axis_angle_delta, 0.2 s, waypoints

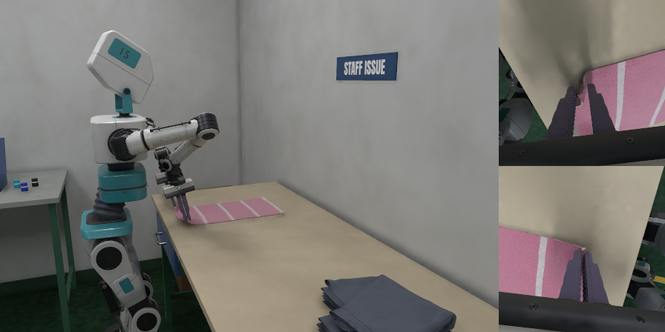R 295 -98 838, 21 0 -98, -98 0 -21, 5. L 295 138 837, 19 -37 -91, 98 0 21, 20. Base. Camera -21 -1814 1441, 33 92 -21, 94 -34 -2

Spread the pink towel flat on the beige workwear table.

right position: 0.0 0.0 0.0; rotation: 0.54 0.84 0.00 0.5; gripper: 4.5
left position: 0.0 0.0 0.0; gripper: 4.8
base: 0.0 0.0 0.0
